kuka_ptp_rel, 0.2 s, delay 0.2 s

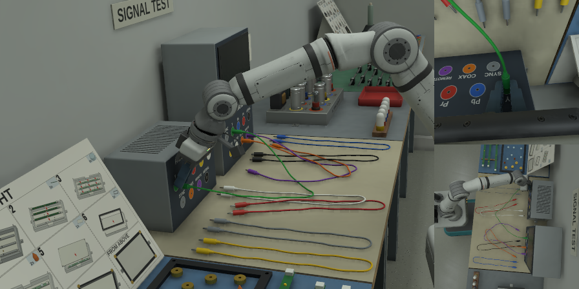R joints -14 30 80 -15 45 31, 743 126 118, 48 -7 -87, 16 99 1, 11. Torso joints 259. Camera 380 1316 631, 21 -92 -33, -98 -20 -7

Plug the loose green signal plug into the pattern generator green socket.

PTP_REL {A1 0.28, A2 1.46, A3 -2.27, A4 0.42, A5 0.81, A6 -0.70}
GRIP(0.0)
